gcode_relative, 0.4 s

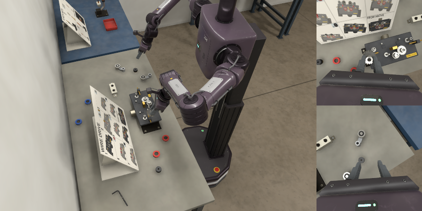R 406 -413 122, 41 -16 -90, -35 -94 1, 50. L 404 117 162, 43 -10 -90, -22 -98 0, 21. Base. Camera 527 940 1224, -12 -62 -77, -98 19 0

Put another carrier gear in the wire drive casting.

T1 G91 G1 X1.1 Y-0.8 Z-0.8
T2 G91 G1 X1.2 Y-0.9 Z-0.4 A-0.1 B0.0 C0.0 S0.0
M100 (base) -12.3 10.3 0.7
